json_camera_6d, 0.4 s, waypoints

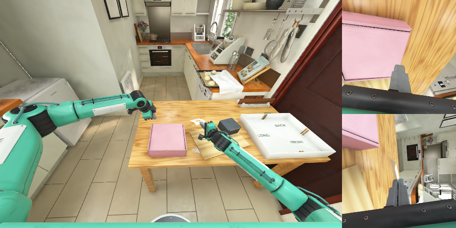R 207 65 773, -29 -39 87, -10 -89 -44, 0. L -108 23 755, 29 47 83, -5 -86 50, 0. Base. Head 0 42. Camera 748, 0 -74 -67
{"right": {"position": [0.207, 0.065, 0.773], "rotation": [-0.953, 0.213, -0.216, -0.101, -0.894, -0.437], "gripper": 0.000}, "left": {"position": [-0.108, 0.023, 0.755], "rotation": [-0.957, 0.182, 0.227, -0.045, -0.863, 0.503], "gripper": 0.000}, "base": [0.000, 0.000, 0.000], "head": [-0.001, 0.733]}

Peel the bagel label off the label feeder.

{"right": {"position": [0.104, 0.071, 0.753], "rotation": [-0.980, 0.140, -0.139, -0.066, -0.898, -0.435], "gripper": 0.000}, "left": {"position": [-0.109, 0.022, 0.754], "rotation": [-0.957, 0.182, 0.227, -0.045, -0.863, 0.503], "gripper": 0.000}, "base": [0.000, 0.000, 0.000], "head": [-0.002, 0.734]}
